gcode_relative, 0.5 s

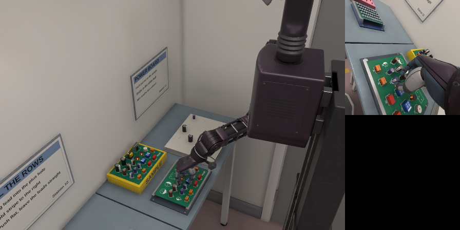R 330 -33 857, -1 2 -100, 92 38 0, 12, tips 12 22 104, 13 57 105, 5 37 62, -8 34 56, -18 33 50. Base. Camera 63 790 1792, 29 -76 -59, -94 -33 -3

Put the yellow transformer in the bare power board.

G91 G1 X-13.0 Y-78.8 Z14.0 A-0.3 B-0.3 C-7.4 S23.8
M100 (thumb) 0.0 -3.0 0.0
M100 (index) 0.0 2.0 0.0
